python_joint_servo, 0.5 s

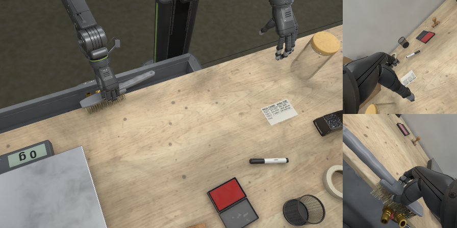R joints 50 112 -67 118 89 -37 3, 378 -490 958, -3 -9 -100, 99 13 -4, 30, tips 12 17 104, 17 60 105, 4 60 105, -11 60 102, -23 56 92. L joints 142 10 -120 92 -74 64 -106, 522 -21 1185, 0 0 -100, -100 0 0, 81, tips 13 10 103, 18 -89 104, 3 -89 105, -11 -90 102, -24 -88 86. Torso joints 706. Camera 879 -550 1779, -38 24 -89, 40 91 8
right.servo_j([0.875, 1.951, -1.163, 2.053, 1.548, -0.638, 0.054])
right.gripper.move(0.030)
right.move_thumb(0.012, 0.017, 0.104)
right.move_index(0.017, 0.060, 0.105)
right.move_middle(0.004, 0.060, 0.105)
right.move_ring(-0.011, 0.060, 0.102)
right.move_little(-0.023, 0.056, 0.092)
left.servo_j([2.483, 0.179, -2.089, 1.599, -1.292, 1.111, -1.855])
left.gripper.move(0.081)
left.move_thumb(0.013, 0.010, 0.103)
left.move_index(0.018, -0.089, 0.104)
left.move_middle(0.003, -0.089, 0.105)
left.move_ring(-0.011, -0.090, 0.102)
left.move_little(-0.024, -0.088, 0.086)
torso.move(0.706)

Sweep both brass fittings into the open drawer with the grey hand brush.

right.servo_j([0.866, 1.976, -1.163, 2.076, 1.506, -0.640, 0.136])
right.gripper.move(0.015)
right.move_thumb(0.015, 0.050, 0.092)
right.move_index(0.017, 0.042, 0.100)
right.move_middle(0.003, 0.050, 0.102)
right.move_ring(-0.010, 0.055, 0.101)
right.move_little(-0.023, 0.057, 0.092)
left.servo_j([2.484, 0.179, -2.089, 1.600, -1.293, 1.111, -1.854])
